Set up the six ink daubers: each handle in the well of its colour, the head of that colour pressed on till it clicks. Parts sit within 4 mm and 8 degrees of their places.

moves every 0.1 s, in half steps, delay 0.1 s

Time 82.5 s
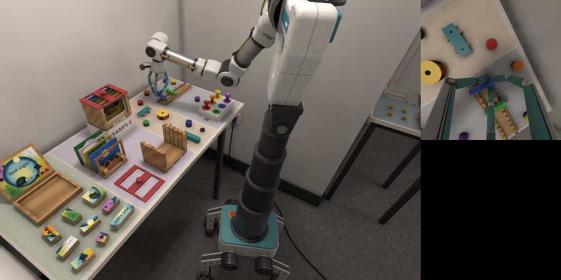C542 R430682542483598509503491600018t500485698i513508699m486508699e525628499

R561480451524486541500t500513496i481489492m519490493
R575472455523488543500
R587464462525490544500m519490492
R596456466523492543500t500515495i478487491m522488491
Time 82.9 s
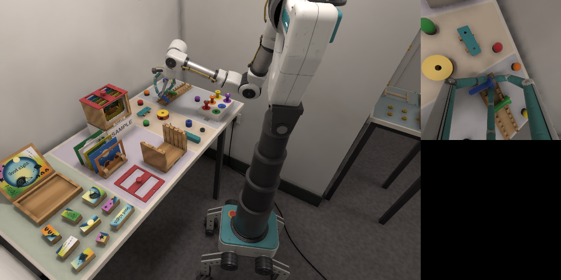C542 R439678535457588521500477597018t500485698i514508699m486508699e557638489

R602450472523492543500t500516494i476486489m523487490e688494441
R605446475520492544500t500518494i475486489m525487490e685478438
R604446481521494542500e675466435
R599446483519496541500t500517494m525487489
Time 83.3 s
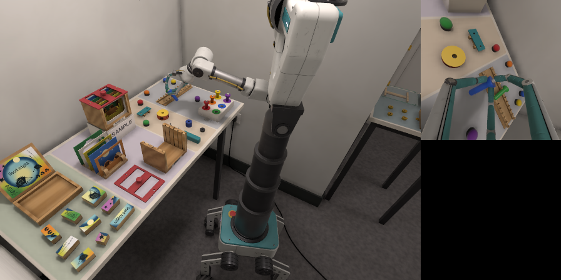C542 R454669531436572528502466594018t500485698i514508699m487508699e587636478

R595450486518496539500m524486489
R591456484516496535500
R590462486515498532500
R587466484516500531500
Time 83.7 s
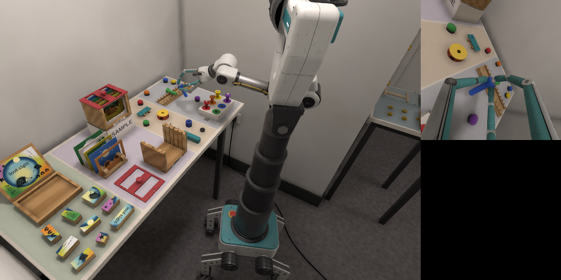C542 R468661530422554532508458590018t500485698i513508699m487508699e609628466

R587472484514500530500
R587476484515500528500
R589480485513502527500
R590486483513502527500
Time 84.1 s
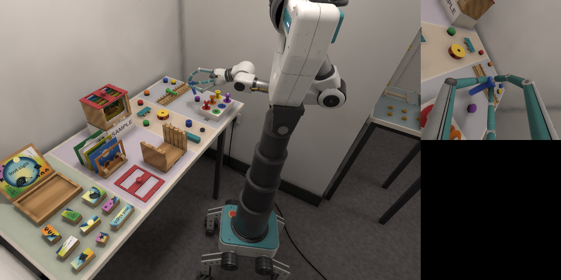C542 R482655528415538536515453587018t500485698i513508699m487508699e623617454

R592492482511504526500
R596500480510506523500
R600508480509508522500
R601516478510508521500
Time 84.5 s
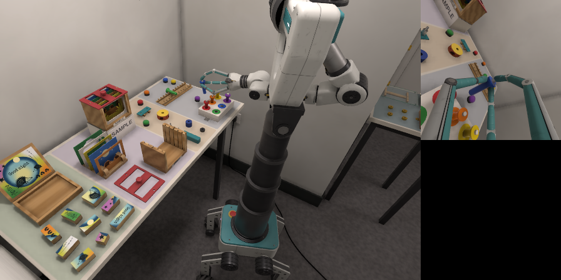C542 R497653525411524540524451584018t500485698i513508699m487508699e631606444

R599524479510508521500
R591530480509508518500e510470463
R574536482507508517500e500486473
R557538486506506514500e492502485
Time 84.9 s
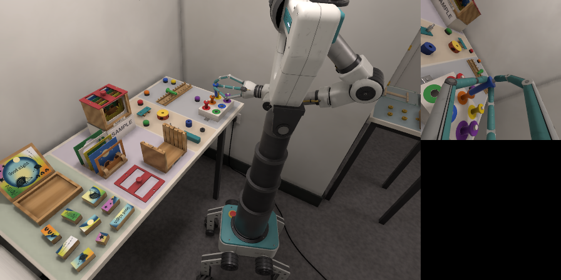C542 R513657523411512545533450580018t500485698i513508699m487508699e634600437

R536538491505504512500e491510500
R519532494i474486488m525487489e490514506
R506522496
R501512498502500501500
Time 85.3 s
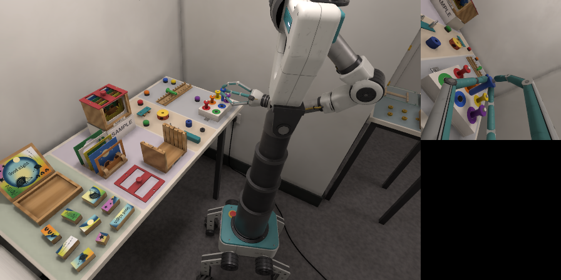C542 R519662522412505547538450578018t500485698i513508699m487508699e633601437

R498506499
R498502499
hold
hold
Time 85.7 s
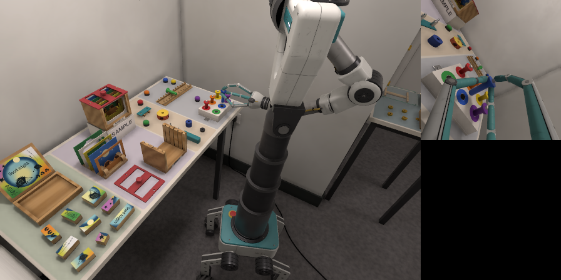C542 R520663522412505547538450577018t500485698i513508699m487508699e632602437

hold
hold
hold
R495500497
R494500499
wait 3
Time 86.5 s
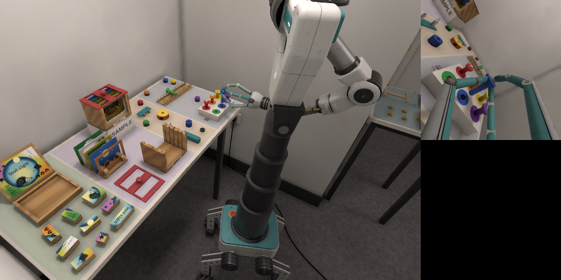C542 R519664522412505547538450578018t500485698i513508699m487508699e632602437

hold
R498502499497500501500
R497506501
R497510501
R497512501497500501500
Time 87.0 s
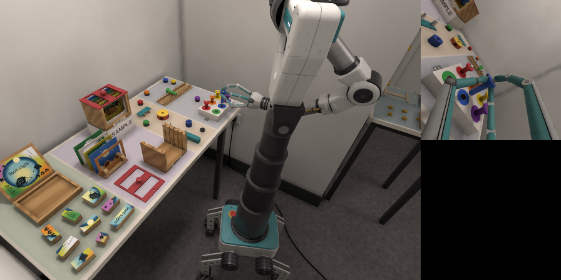C542 R519665522412505547539451578018t500485698i513508699m487508699e632603438

R498512499
R498512499
R498514499
R498514499t500516495
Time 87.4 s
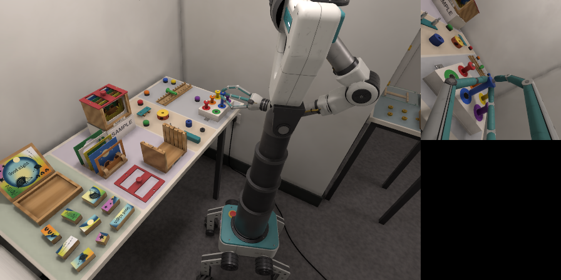C542 R519667522412505547539452579018t500485698i513508699m487508699e631604439

R496514498
R497514496
R497514496
R499514497
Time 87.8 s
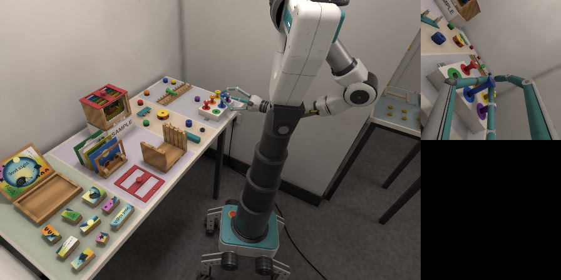C542 R519670522412505547539452579018t500485698i513508699m487508699e630605439

R498512499
R498512499
R498514499
R498514499
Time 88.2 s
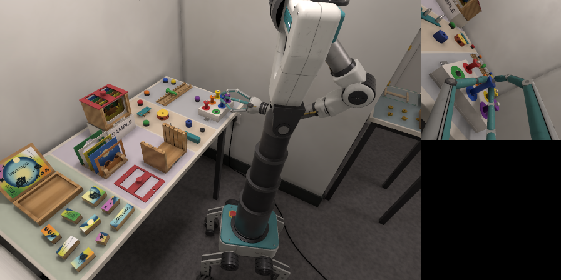C542 R519672522412505547539452579018t500485698i513508699m487508699e630606440

R498514499
R496514498
R497514496
R497512496
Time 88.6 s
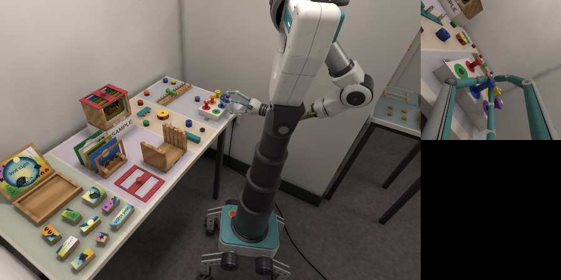C542 R519674522412505547539452579018t500485698i513508699m487508699e629608441

R498512499
R498512499
R498510499
hold
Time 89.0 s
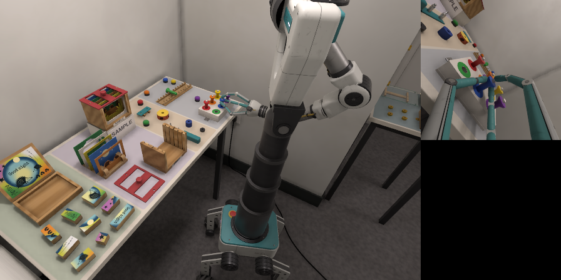C542 R519677522412505547539452579018t500485698i513507699m487508699e628609442

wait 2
R499500497t501513496i477488490m522489491
R502500496t500506499i490495497m509495497
Rt500499500i501500500m499500500
R505496494i501501500m499501500
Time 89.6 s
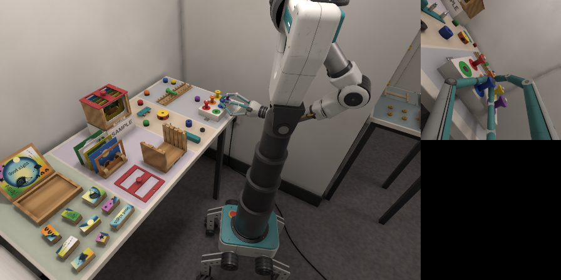C542 R519677522412505547539452579019t500484699i514508699m487509699e628609442

R517482489t500499500i501501500m499501500
R524464483501500498500t500498500i501501500m499501500
R509446491498500495500t500496500i504502500m496502500
R480436503498500490500t500494500i505503500m495502500
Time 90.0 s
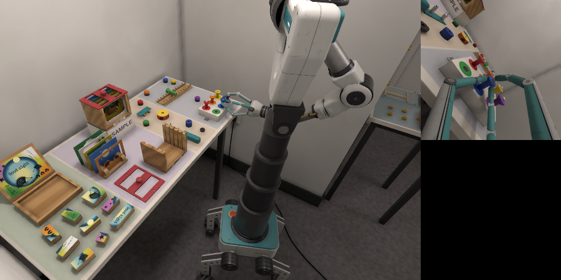C542 R522674521412505547539452579024t500482699i516509699m484510699e631604439

R445442519496500487500
R424454530496500482500
R409466537495500479500i501501500
R406474539495502479500t500499501m499500500
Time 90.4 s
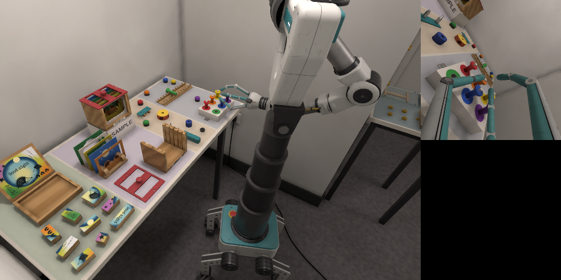C542 R514666524412513546535451580034t500477699i520512699m480512699e630604438

R405478541495502479500
R403482540493502478500
R405484541493502478500
R407488540491502478500
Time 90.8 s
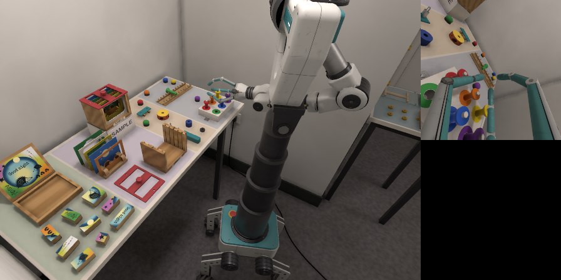C542 R499664530415525546530449581036t500476700i521512699m479512699e623614441

R412492540490502477500
R413496538488504476500e433566560
R416502540488504476500e426566565
R418508541486506475500e419564571
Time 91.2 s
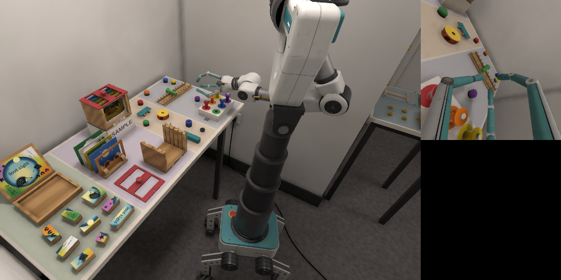C542 R485664537420538546524451584036t500476700i521512699m479512699e612624449

R423514541484506474500
R424522542482508470500
R429528542480510469500
R429532542478510468500
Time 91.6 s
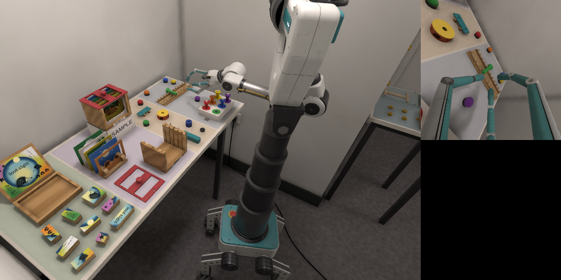C542 R473668544428553544520455587036t500476700i521512699m479512699e597633461

R431532543474510467500
R428528544474508467500
R425520545474506464500
R423510546472504463500
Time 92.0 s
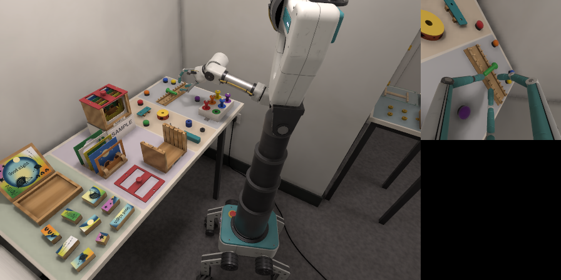C542 R462674551441571539517464591036t500476700i521512699m479512699e577639475

R421498545471502460500
R421490545471498460500
R426486539471496460500
R436488532471496460500
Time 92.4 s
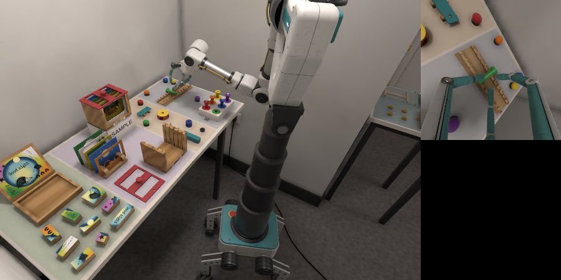C542 R450676557459587527511475596036t500476700i521512699m479512699e552636493

R449494525472498459500
R460500520472500459500
R469506516474500459500
R476508512474500462500
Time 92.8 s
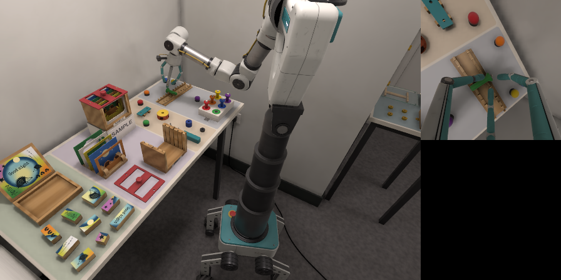C542 R442677561480597512506489599036t500476700i521512699m479512699e530627505

R485510508477500466500
R490510506482500470500
R495510502485500477500
R497508501489500481500
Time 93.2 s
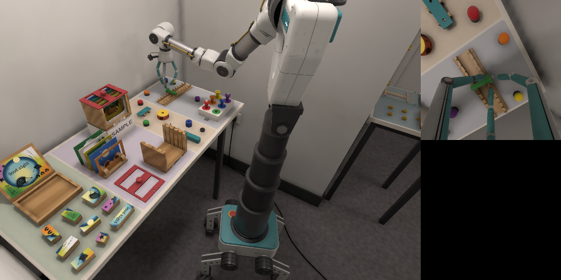C542 R441680562499600500505500600036t500476700i521512699m479512699e516617510

R500504500493500487500
R501502498496500491500
R501500498
R501500498497500496500
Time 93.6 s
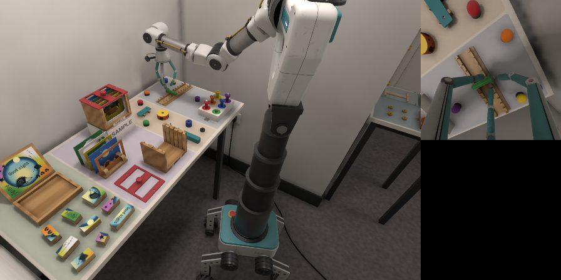C542 R441681562507600495505504600036t500476700i521512699m479512699e511613512

hold
hold
hold
hold
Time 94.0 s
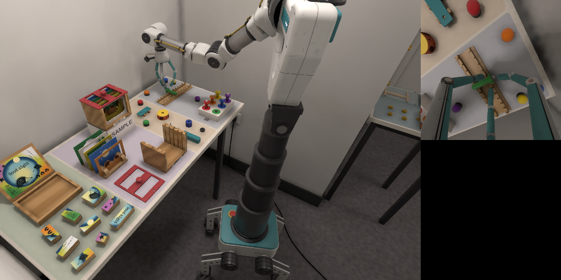C542 R441681562508599494505506600036t500476700i521512699m479512699e510612512

hold
hold
R504496497
R506494496
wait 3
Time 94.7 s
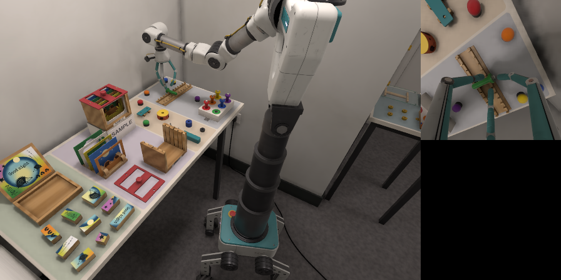C542 R441681562508600494505505600036t500476700i521512699m479512699e510612512

hold
R501504498501502498500
R502510501
R502518501
R500522500
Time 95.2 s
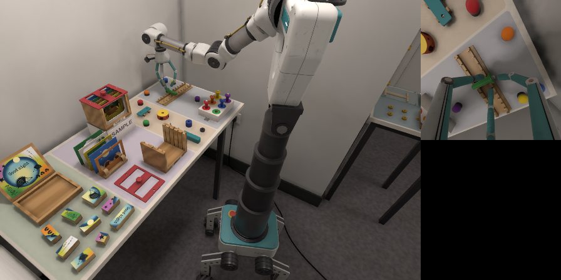C542 R441683562509599494506505600036t500476700i521512699m479512699e509612512

R503524499
R502524496
R502520496
R502514496
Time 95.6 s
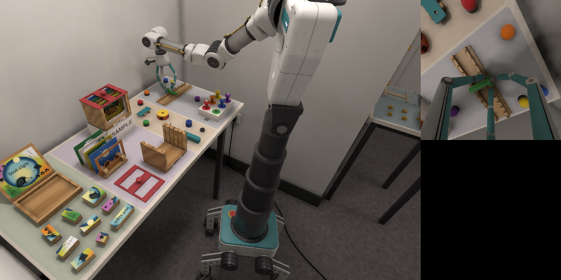C542 R441687562509599494506505600036t500476700i521512699m479512699e509612512

hold
R504502497
hold
hold
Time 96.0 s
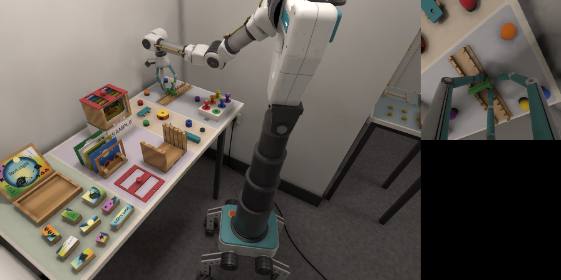C542 R441688562509599494506505600036t500476700i521512699m479512699e509612512

hold
Rt500506500i496498500m504498500
hold
Rt500506500i496498500
Rt500506499i496498500m504498500
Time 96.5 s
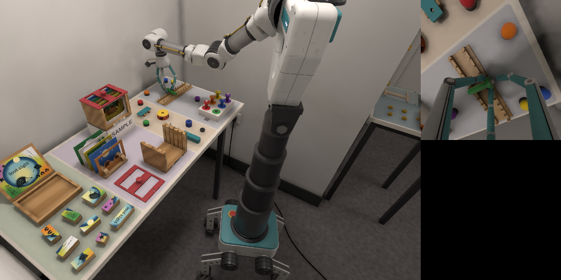C542 R441689562509599494506505600026t500481700i517510699m483510699e509612512

Rt500506499i497498500
Rt500505500i497498500m504498500
Rt500501500i499499500m501499500
Rt500507497i489493496m511493496
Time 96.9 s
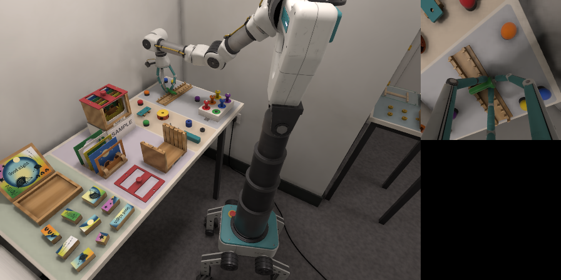C542 R441688562509599494506505600021t500485700i516509700m484510700e509612512

Rt500515494i480488492m520488492
Rt500520492i474485488m525485488
R502494496503500504500
R502490496505500507500t500518493
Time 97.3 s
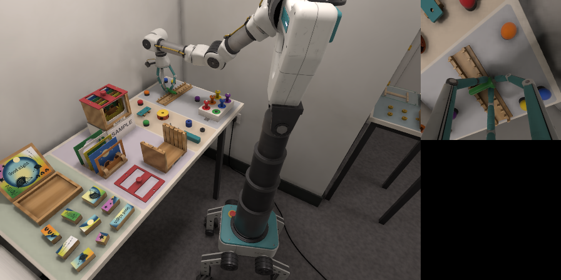C542 R441688562509599495506505600018t500487698i514509699m486508699e509612511

R505484494509498514500e538528500
R506478492512498520500e558540496
R511476488516498526500
R514474487518498531500
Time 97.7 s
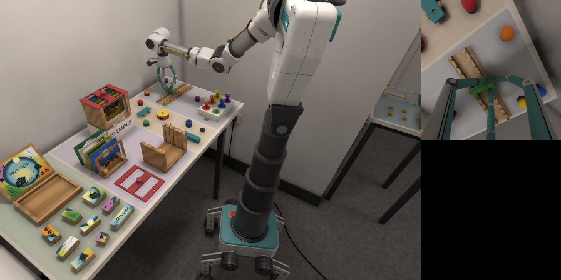C542 R441686562499600501505499600018t500487698i514509699m486508699e518619510

R517474480520496535500
R519472476523494539500
R523476469524494541500
R528480463525494542500
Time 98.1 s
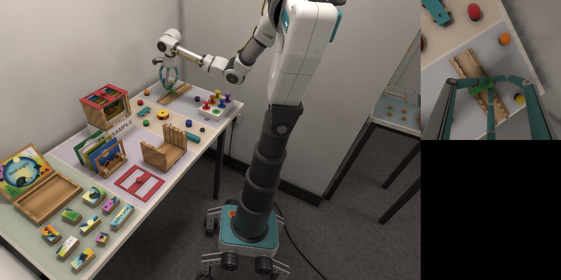C542 R442682560478597512504489599018t500487698i514509699m486508699e535629504

R532486456526492545500
R535492449526490545500
R538494439525490544500
R543494430523488543500
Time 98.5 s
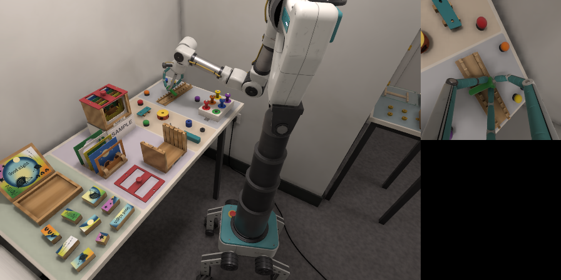C542 R445680553455586523504476597018t500487698i514509699m486508699e557637492

R548490419520488544500
R555484411517486545500
R559478402515486546500
R562472397510486546500
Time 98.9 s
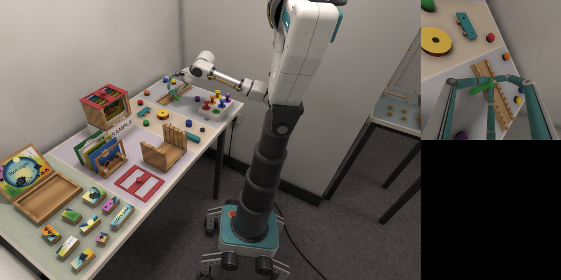C542 R452677540434570527504467594018t500487698i514509699m486508699e579638475

R565468392508484547500e646460417
R567462388504484545500e645446433
R570462390503484542500e638436445
R572462395502488539500t500517494m525487489e628428451
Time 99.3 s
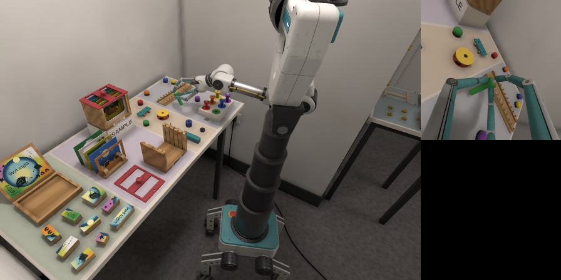C542 R462671522417550523504465593018t500487698i514509699m486508699e602631462

R577466407504492536500
R581468420508496533500
R587472435509500531500
R594474449512504529500
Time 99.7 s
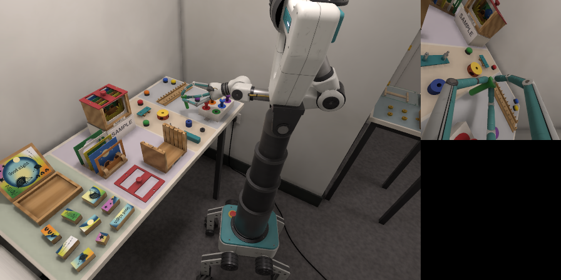C542 R474665508408533521508463592018t500487698i514508699m487509699e620619453

R603478465514510525500
R613482482518518523500
R619488496519524521500
R619492505519526519500
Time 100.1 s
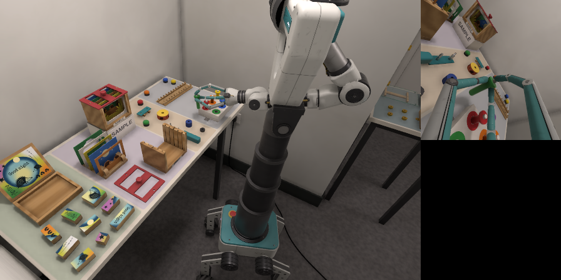C542 R492661505407519531521457588018t500487698i514508699m487509699e631606444

R610500509519524516500
R593506512518522514500
R570512509512518511500
R545516505510512507500i474485488m524486489
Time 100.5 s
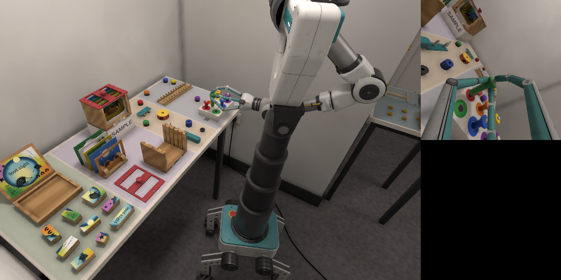C542 R508661508410507544535451580018t500487698i514508699m487509699e634600437

R526516502
R512514499504504502500
R503508499
hold
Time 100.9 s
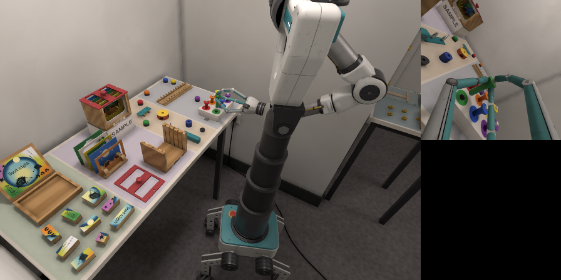C542 R512663509412505547538450578018t500487698i514508699m486509699e633600436

hold
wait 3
R496498500
R494500499
R494500499
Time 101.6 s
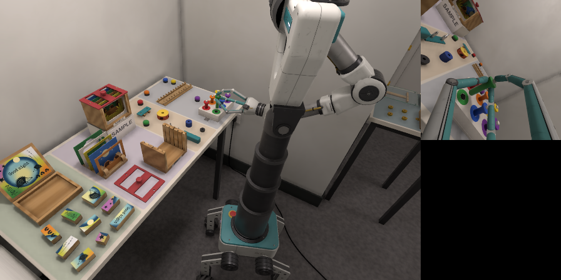C542 R512663509412505547539450578018t500487698i514508699m486509699e633600436

hold
hold
Rt500516494i473486487
R496502498
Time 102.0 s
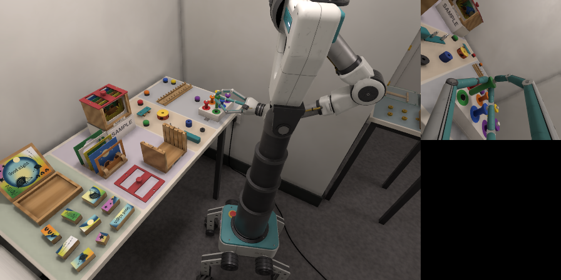C542 R511664509412505547539450578018t500487698i514508699m486509699e633601436

R496506500501500498500
R495510502
R496512500
R498512499
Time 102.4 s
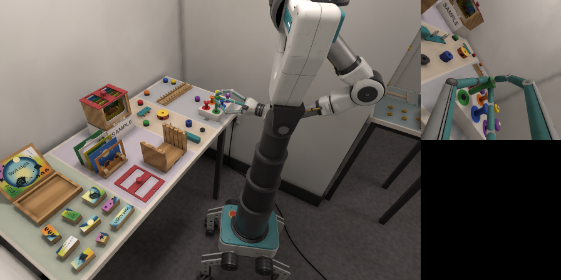C542 R511665509412505547538450577018t500487698i513509698m486508699e632602436

R498512499i475485488m525488489
R498512499
R498512499
R498514499
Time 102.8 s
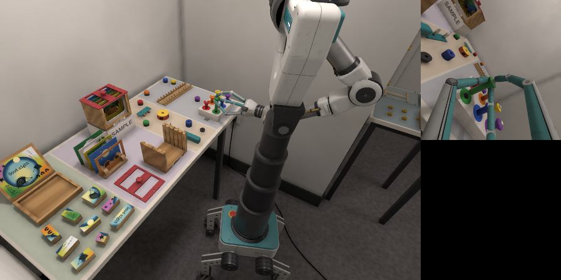C542 R511667509412505547538450577018t500487698i514508698m486508699e631603437

R499514497
R496514498
R496512498
R496512498
